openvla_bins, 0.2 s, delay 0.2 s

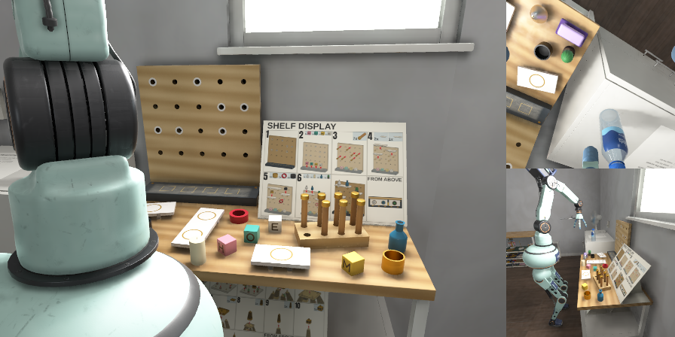R -426 -125 781, 2 94 33, -99 -3 15, 142, tips 0 -82 147, 71 41 147, -71 41 147. Base. Camera 502, -2 -94 -33

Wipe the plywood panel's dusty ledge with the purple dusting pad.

128 128 128 128 128 128 255 128 128 128 128 128 128 128 128 128 137 140 128
